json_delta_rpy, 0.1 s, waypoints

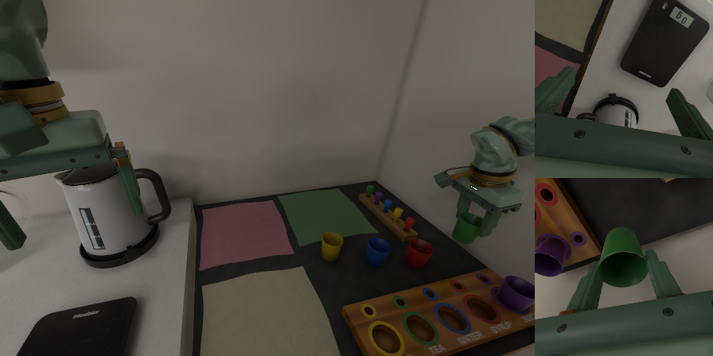R 294 -660 1007, -7 -20 -98, 93 -38 1, 50. L 453 58 1183, 0 0 -100, 0 100 0, 110. Base. Head -28 30. Camera 160 -42 1363, 76 -41 -50, -47 -88 0

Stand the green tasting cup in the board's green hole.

{"right": {"position": {"x": -2.8, "y": 8.3, "z": 3.6}, "rotation": {"roll": 0.3, "pitch": 0.0, "yaw": -4.3}, "grip": 0.43}, "left": {"position": {"x": -0.2, "y": -0.1, "z": 0.1}, "rotation": {"roll": -0.1, "pitch": 0.1, "yaw": 0.0}}, "base": {"forward": 0.1, "left": 0.0, "turn_left": 0.0}, "head": {"pan": -0.7, "tilt": 0.0}}
